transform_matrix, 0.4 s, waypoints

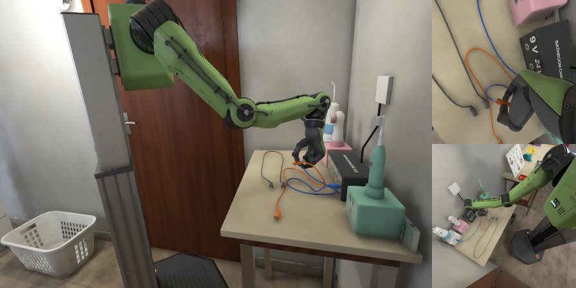R 463 -298 75, -80 -2 -60, 59 -22 -77, 1, tips 17 34 107, 18 56 109, 6 44 66, -10 42 58. Base. Camera -54 -830 373, 36 89 -27, 91 -40 -9
matrix: 0.116 0.591 -0.798 0.463 0.974 -0.224 -0.025 -0.298 -0.194 -0.775 -0.602 0.075; gripper: 0.001; thumb: 0.017 0.034 0.107; index: 0.018 0.056 0.109; middle: 0.006 0.044 0.066; ring: -0.010 0.042 0.058
base: 0.000 0.000 0.000

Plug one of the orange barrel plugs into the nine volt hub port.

matrix: 0.652 0.498 -0.571 0.485 0.717 -0.650 0.251 -0.283 -0.246 -0.573 -0.782 0.077; gripper: 0.000; thumb: 0.017 0.038 0.105; index: 0.019 0.051 0.106; middle: 0.006 0.044 0.065
